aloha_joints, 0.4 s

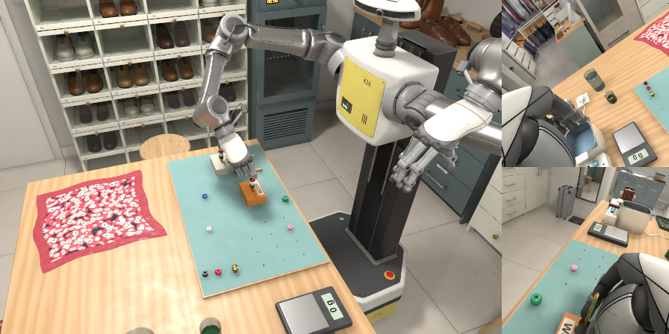R joints 102 37 -112 84 -16 43 125, 553 77 104, -35 3 -94, 10 99 0, 0, tips 18 39 123, 19 64 124, 7 48 70, -11 45 62. L joints -24 97 74 112 103 -99 26, 399 546 416, 0 0 -100, -100 0 0, 104, tips 9 10 133, 25 -112 135, 6 -113 135, -11 -113 131. Torso joints 687. Base. Camera 933 949 888, -31 -72 -62, -92 40 -1
[-0.420, 1.695, 1.293, 1.959, 1.804, -1.726, 0.452, 1.00, 0.009, 0.010, 0.133, 0.025, -0.112, 0.135, 0.006, -0.113, 0.135, -0.011, -0.113, 0.131, 1.773, 0.641, -1.959, 1.458, -0.278, 0.753, 2.179, 0.00, 0.018, 0.039, 0.123, 0.019, 0.064, 0.124, 0.007, 0.048, 0.070, -0.011, 0.045, 0.062, 0.687, 0.000, 0.000, 0.000]

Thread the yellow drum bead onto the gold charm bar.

[-0.420, 1.695, 1.293, 1.959, 1.804, -1.726, 0.452, 1.00, 0.009, 0.010, 0.133, 0.025, -0.112, 0.135, 0.006, -0.113, 0.135, -0.011, -0.113, 0.131, 1.763, 0.637, -1.960, 1.456, -0.281, 0.744, 2.173, 0.00, 0.018, 0.046, 0.120, 0.020, 0.057, 0.121, 0.007, 0.048, 0.070, -0.011, 0.045, 0.062, 0.687, 0.000, 0.000, 0.000]
